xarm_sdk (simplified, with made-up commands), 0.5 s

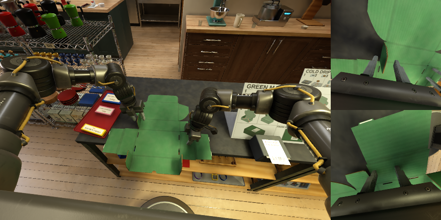R 477 -84 16, 0 14 -99, -100 0 0, 50. L 546 197 65, 1 -19 -98, 2 -98 19, 45. Base. Camera 125 8 655, 64 6 -76, 10 -100 0
right.set_servo_cartesian([477.4, -84.3, 15.8, -179.9, 7.8, -89.8])
right.set_gripper_position(386)
left.set_servo_cartesian([546.1, 197.2, 65.2, 168.8, -0.1, 1.3])
left.set_gripper_position(348)
base.move(0.0, 0.0, 0.0)

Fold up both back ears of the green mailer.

right.set_servo_cartesian([477.5, -84.5, 8.9, -179.9, 7.9, -89.6])
left.set_servo_cartesian([547.2, 200.0, 62.9, 170.9, 0.3, 1.2])
base.move(-0.2, 0.0, 0.0)
